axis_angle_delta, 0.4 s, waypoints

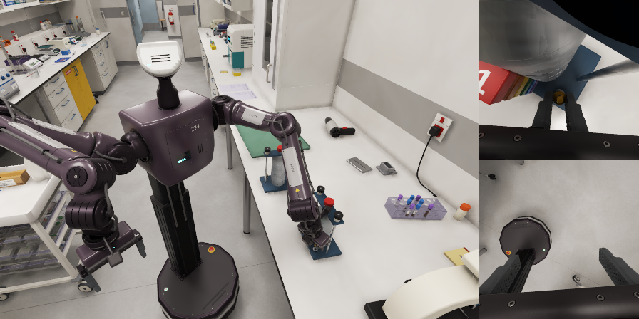R 323 -379 314, 0 0 -100, 0 -100 0, 110. L 594 203 69, 7 37 -93, 98 -18 0, 17. Base. Camera 779 -418 901, -55 59 -59, 73 68 -1

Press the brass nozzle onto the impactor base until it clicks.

left position: 0.0 0.1 -0.6; rotation: 0.14 -0.83 -0.53 0.1; gripper: 0.0
base: 0.0 0.0 0.0
